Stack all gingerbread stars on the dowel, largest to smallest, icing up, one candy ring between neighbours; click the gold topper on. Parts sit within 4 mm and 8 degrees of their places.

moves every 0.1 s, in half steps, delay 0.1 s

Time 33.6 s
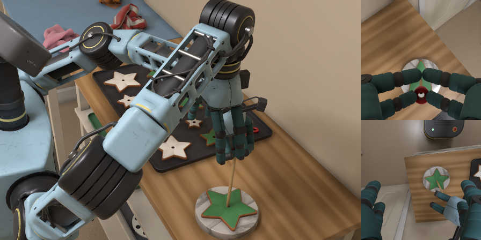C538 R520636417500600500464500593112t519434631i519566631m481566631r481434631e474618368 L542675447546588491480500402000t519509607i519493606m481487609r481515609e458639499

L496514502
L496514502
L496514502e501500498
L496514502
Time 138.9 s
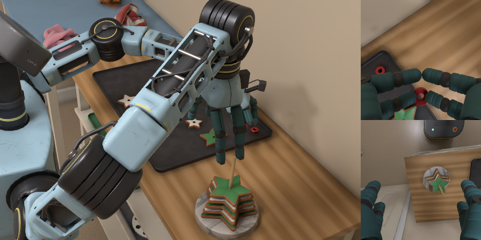C538 R520636417500600500464500593112t519434631i519566631m481566631r481434631e474618368 L557701504551586491481500402000t519509607i519493605m481486609r481514609e456653535

L469418381501502506500
L469418381
L468418383
L467418382500500503500
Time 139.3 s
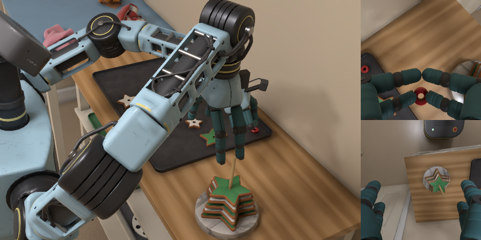C538 R520636417500600500464500593112t519434631i519566631m481566631r481434631e474618368 L553688486549587491480500402000t519509607i519493605m481486609r481514609e457645527

L466422379
L467430377500500503500
L467448372
L465466371500502503500
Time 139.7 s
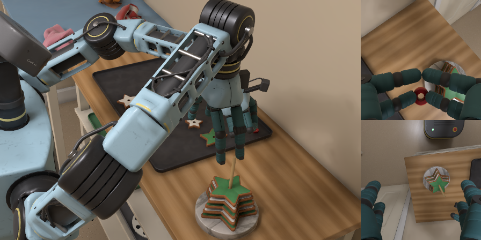C538 R520636417500600500464500593112t519434631i519566631m481566631r481434631e474618368 L548676467547588491481500402000t519509607i519493605m481486609r481514609e458640514

L469484386
L473496407
L482502441
hold
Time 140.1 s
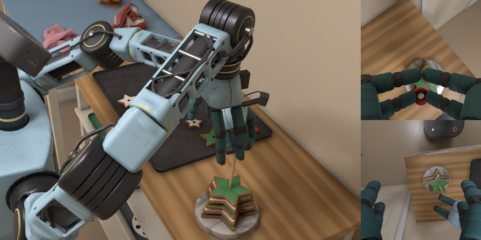C538 R520636417500600500464500593112t519434631i519566631m481566631r481434631e474618368 L543673449546588491480501402000t519509607i519493605m481486609r481514609e458639501

hold
hold
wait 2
L497502500
L497506500
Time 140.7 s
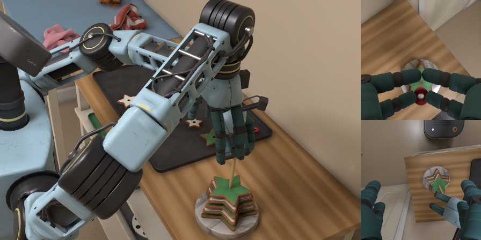C538 R520636417500600500464500593112t519434631i519566631m481566631r481434631e474618368 L543674446546588491480500402000t519509607i519493605m481486609r481514609e458639499

L497510500499500502500
L499514502
L499514502
L497516500
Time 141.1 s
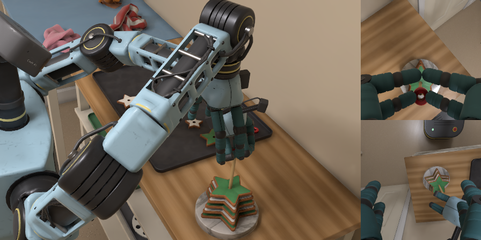C538 R520636417500600500464500593112t519434631i519566631m481566631r481434631e474618368 L543675446546589491480500402000t519509607i519493605m481486609r481514609e458639499

L496514502
L496514502
L498514503
L496514502
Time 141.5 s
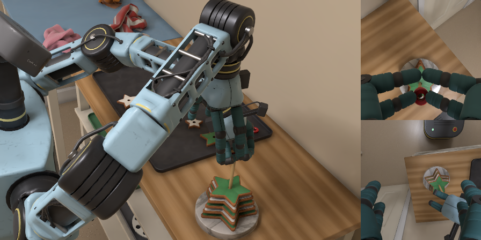C538 R520636417500600500464500593112t519434631i519566631m481566631r481434631e474618368 L543678446545589490480500402000t519509607i519493605m481486609r481514609e459640500

L497512500
hold
L497502500
hold
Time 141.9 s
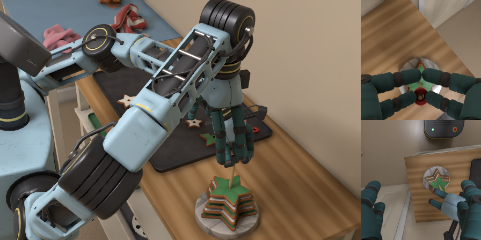C538 R520636417500600500464500593112t519434631i519566631m481566631r481434631e474618368 L543680446545589490480500402000t519509607i519493605m481486609r481514609e459641500

hold
L496514502499500492500e495490514
L496532502498500483500
L493552502495498471500
L492564504493498462500
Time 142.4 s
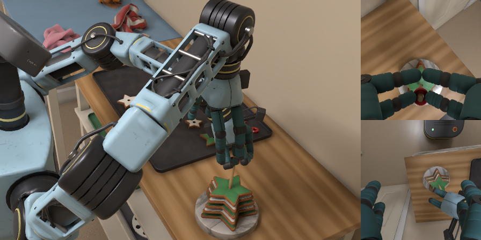C538 R520636417500600500464500593112t519434631i519566631m481566631r481434631e474618368 L543682446548587490480500402000t519509607i519493605m481486609r481514609e458639502

L490572503490500457500
L488576503488502456500
L486570502490502460500
L486560502491504468500
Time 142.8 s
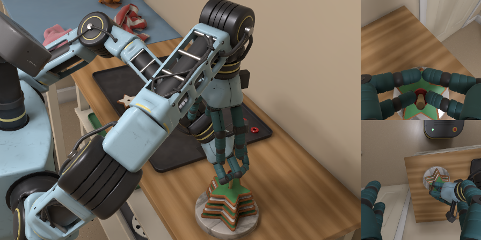C538 R520636417500600500464500593112t519434631i519566631m481566631r481434631e474618368 L543692447567573488481501402000t519509607i519493605m481486609r481514609e456635509

L487542500493502480500
L490522500496502489500
hold
hold
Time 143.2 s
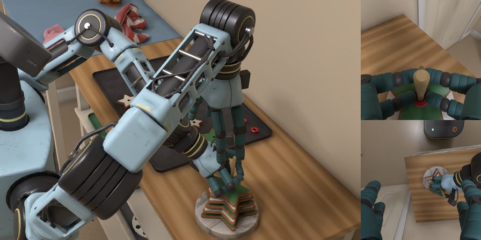C538 R520636417500600500464500593112t519434631i519566631m481566631r481434631e474618368 L542699447576562484480500402000t519509607i519493605m481486609r481514609e454633508

hold
L497500500
L494496501
L485480504t500506509i500494509m500500505r500500505
L468460509500498500500t500521520i500478521m500485517r500515517
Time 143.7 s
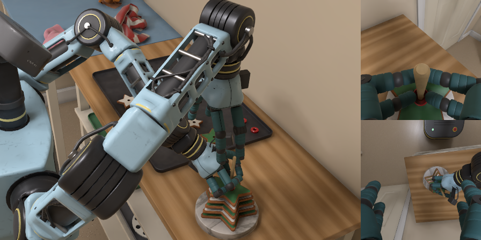C538 R520636417500600500464500593112t519434631i519566631m481566631r481434631e474618368 L542700447577562484480500402000t519509607i519493606m481486610r481514609e454633508

L436450525500494500500t500532522i500466524m500472520r500529521e456452525
L413454545501490498500m500475515r500525515e439442537
L415472579501482498500t500517505i500479507m500481507r500519507e438448549
L437490610501474498500t500507501i500490502e447464557
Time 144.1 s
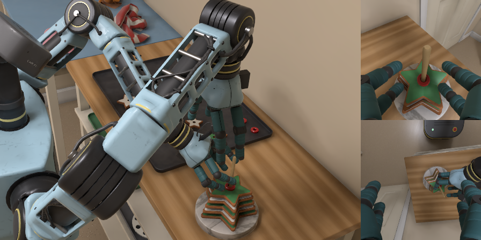C538 R520636417500600500464500593112t519434631i519566631m481566631r481434631e474618368 L533693451578561486482500402060t519540630i519463630m481463629r481537629e448627512

L463502635501466498500m500495501r500505501e457478560
L482510647501462498500e465488556
L488514652503460500500e469494554
L493514652504458498500e471498548
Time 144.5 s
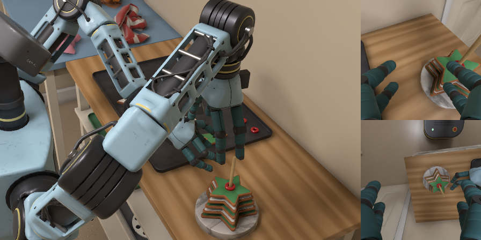C538 R520636417500600500464500593112t519434631i519566631m481566631r481434631e474618368 L527693471580560499499500400071t519544630i519457631m481457630r481543630e440622521

L493514652504456498500e478512559
L493514652502456497500e484526571
L491514654502454497500e490546586
L491514654502454497500e492562594
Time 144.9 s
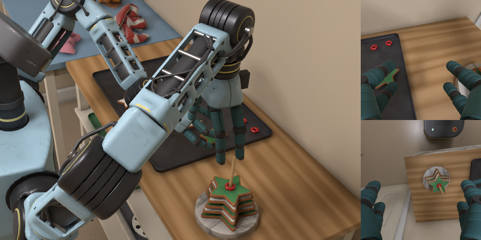C538 R520636417500600500464500593112t519434631i519566631m481566631r481434631e474618368 L526695495579559517521501402071t519544630i519456631m481456630r481544630e436623531

L493516655504452498500e492574594
L493516655504452498500e489576587
L493516655504452498500e486570575
L491516654502452497500e485566564
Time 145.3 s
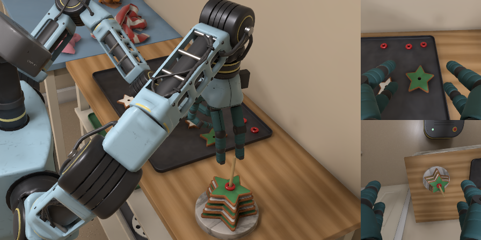C538 R520636417500600500464500593112t519434631i519566631m481566631r481434631e474618368 L525698519573558537544501410071t519544630i519456631m481456630r481544630e434633545

L491516654502452497500e485560554
L491516654502452497500e485552544
L491516654504454498500e485556539
L491516654504454498500e487550533
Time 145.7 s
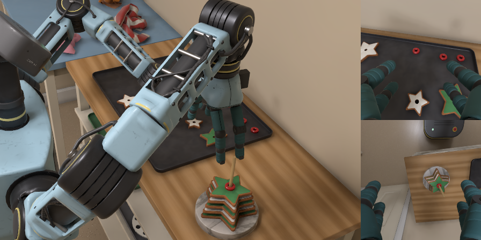C538 R520636417500600500464500593112t519434631i519566631m481566631r481434631e474618368 L524700543562557554565501424071t519544630i519456631m481456630r481544630e431642555

L491516654504456498500e491542526
L491514654504456498500e497536518
L493514652504458498500e497542518
L493516652502460497500
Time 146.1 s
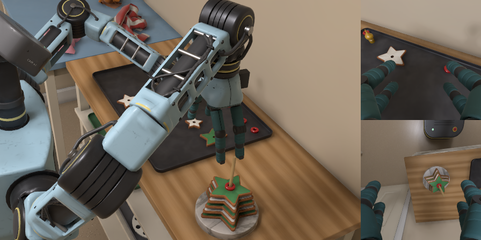C538 R520636417500600500464500593112t519434631i519566631m481566631r481434631e474618368 L523703567549555568581501441071t519544630i519456631m481456630r481544630e429649560

L491522651502462497500
L490530646502464497500
L491544614504470498500
L494554578504478498500
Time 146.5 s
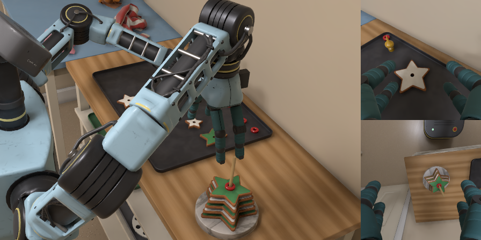C538 R520636417500600500464500593112t519434631i519566631m481566631r481434631e474618368 L522707590535554576591500458071t519544630i519456631m481456630r481544630e430655562

L494544541
L496528519
hold
hold
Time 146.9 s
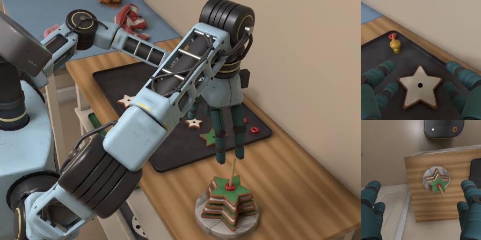C538 R520636417500600500464500593112t519434631i519566631m481566631r481434631e474618368 L522713598530553579594500465071t519544630i519456631m481456630r481544630e432660561

hold
hold
L498516499500498500500
L498534499
L498542499
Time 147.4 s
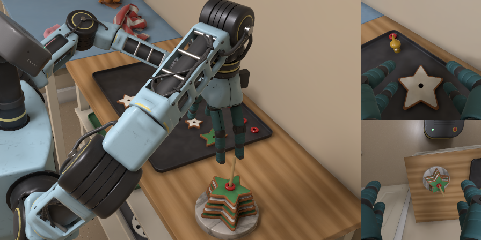C538 R520636417500600500464500593112t519434631i519566631m481566631r481434631e474618368 L522714598530553580594500465071t519544630i519456631m481456630r481544630e433660561

L497540500
L498526499
hold
hold
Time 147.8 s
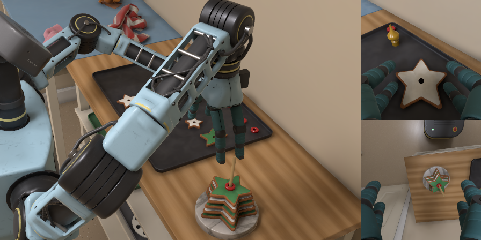C538 R520636417500600500464500593112t519434631i519566631m481566631r481434631e474618368 L521720598529553580594500466071t519544630i519456631m481456630r481544630e434663561

hold
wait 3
Lm500514500r500486500
hold
Lm500512500r500488500
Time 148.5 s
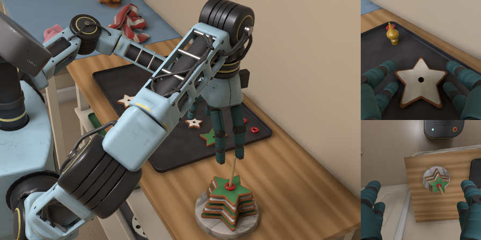C538 R520636417500600500464500593112t519434631i519566631m481566631r481434631e474618368 L522721598529553580594500466071t519544630i519456631m481457631r481542631e434663561

Lm500500501r500501501
Lm497494501r497506501
Lm497492501r497508501
Lm499490500r498508500
hold
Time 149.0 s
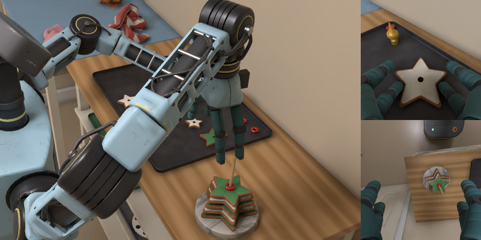C538 R520636417500600500464500593112t519434631i519566631m481566631r481434631e474618368 L522721598529553580594500466071t519544630i519456631m481463631r481537632e434663561

hold
Lm500516499r500484499
Lm500519499r500483499
hold
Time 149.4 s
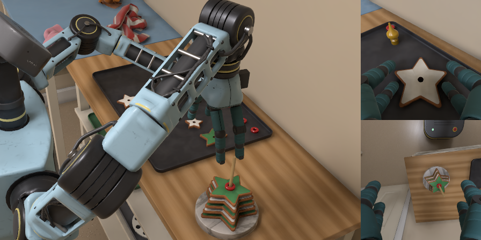C538 R520636417500600500464500593112t519434631i519566631m481566631r481434631e474618368 L522721598529553580594500466071t519544630i519456631m481458631r481540631e434663561

Lm498504500r498496500
Lm496504500r497495500
Lm496503500r497495500
hold
L497502500
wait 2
Lm500509499r500493499
Lr500490498
Lr500487497
Lm500509499r500484497
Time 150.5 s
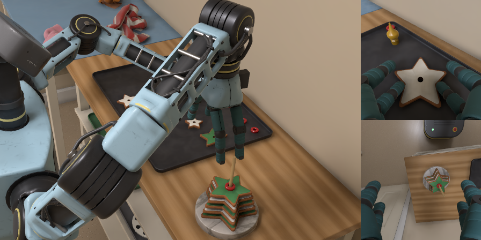C538 R520636417500600500464500593112t519434631i519566631m481566631r481434631e474618368 L521721598529553580594500466071t519544630i519456631m481466632r481532631e434663561

Lr500484497
Lr500484497
Lr500484497
hold
Lr500484496
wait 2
L498478503
L498450503
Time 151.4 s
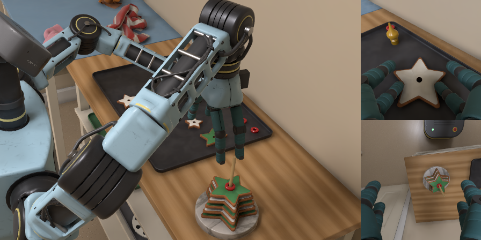C538 R520636417500600500464500593112t519434631i519566631m481566631r481434631e474618368 L522721598529553580594500466071t519544630i519456631m481465632r481530631e434663561

L499410504498508499500
L497380500500516500500e460448510
L498358496500522500500e448448513
L498352486500528500500e446450512
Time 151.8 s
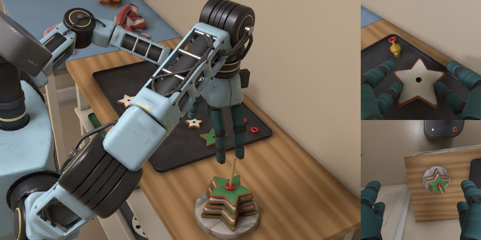C538 R520636417500600500464500593112t519434631i519566631m481566631r481434631e474618368 L522707598533553578592500461071t519544630i519456631m481464632r481528631e431659562

L503368457500532500500e451458508
L505392424500534500500e460462503
L507422388501534498500e474468498
L509448366500536500500
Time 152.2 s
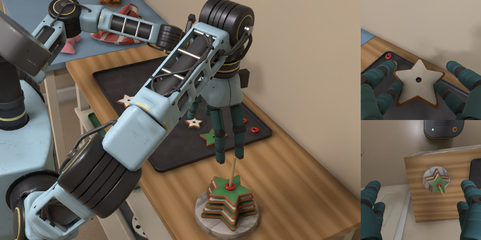C538 R520636417500600500464500593112t519434631i519566631m481566631r481434631e474618368 L523687591546553571584500446071t519544630i519456631m481464632r481528631e422651564

L511466353500536500500
L512474348500538500500
L510478347500540500500
L510478347500540500500e512476484
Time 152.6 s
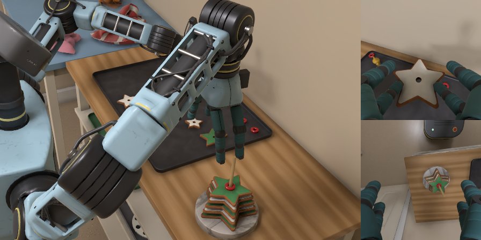C538 R520636417500600500464500593112t519434631i519566631m481566631r481434631e474618368 L525681568559553561572500430071t519544630i519456631m481464632r481528631e421648563

L509480346500542500500e517474480
L510480344499542502500
L512480346499542502500
L512480346497542500500
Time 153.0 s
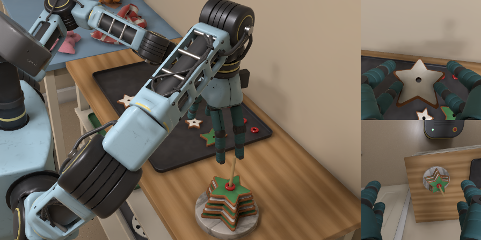C538 R520636417500600500464500593112t519434631i519566631m481566631r481434631e474618368 L527678544571553547555501416071t519544630i519456631m481463632r481528631e423644560

L512480346498542499500
L510480347498542499500e538476463
L512480346500542500500
L512478346500540500500
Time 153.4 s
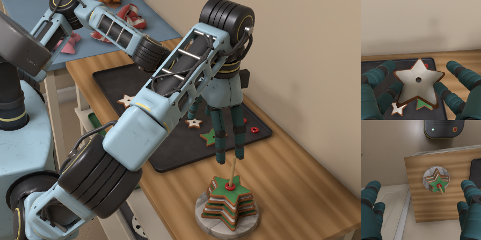C538 R520636417500600500464500593112t519434631i519566631m481566631r481434631e474618368 L529675520580553530535500406071t519544630i519456631m481463632r481528631e428641556

L512478346499540502500
L512478346497540500500
L510480347497540500500e548482446
L510480347498538499500e549484439
